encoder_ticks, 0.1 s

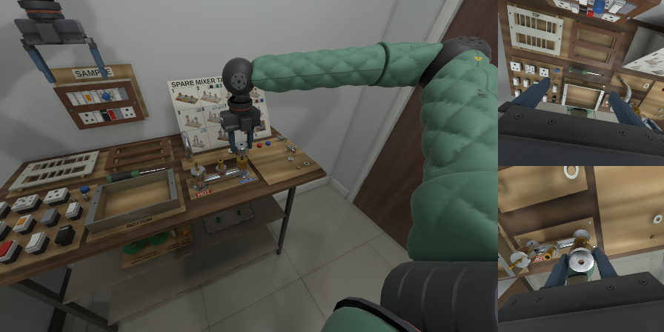R joints 116 54 -106 125 105 -86 67, 615 -209 974, 0 0 -100, 1 -100 0, 47. L joints 122 36 -104 86 -65 98 -132, 828 186 1176, 0 0 -100, 0 -100 0, 110. Torso joints 522. Base. Head -23 38. Camera 142 -34 1293, 72 -31 -62, -39 -92 0
3371,2660,836,3470,3242,1074,2816,47,3439,2458,868,3024,1307,3158,549,110,522,0,0,2048,1786,2480

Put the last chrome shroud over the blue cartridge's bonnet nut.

3366,2661,835,3471,3235,1079,2817,42,3439,2458,868,3025,1307,3158,550,110,522,0,0,2048,1787,2480
